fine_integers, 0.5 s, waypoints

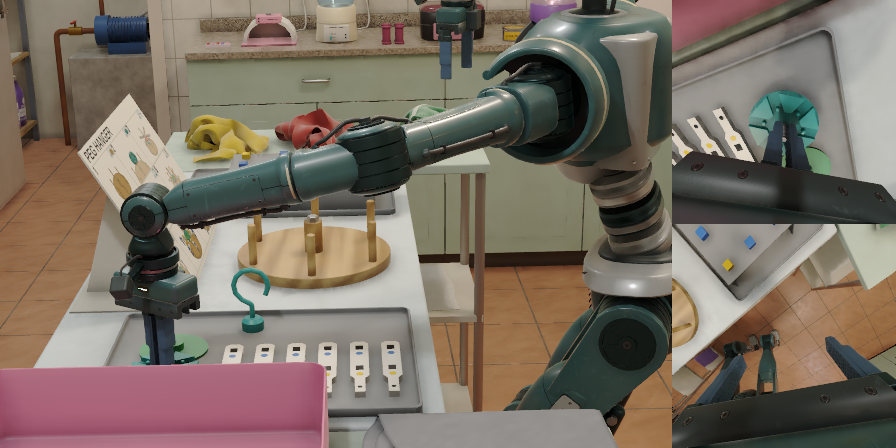R 364 -313 275, 0 0 -100, 0 -100 0, 110. L 456 620 46, -1 1 -100, 99 -13 -1, 6. Base. Camera -362 1761 697, 41 -85 -32, -90 -43 -3
36441,-31272,27481,-31411,-7,7,11000,45645,61963,4600,-23553,-20637,52,625,0,0,0

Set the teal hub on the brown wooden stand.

36414,-31292,27488,-31411,-11,5,11000,45769,58614,13877,-23605,-20690,127,0,77,-28,-9
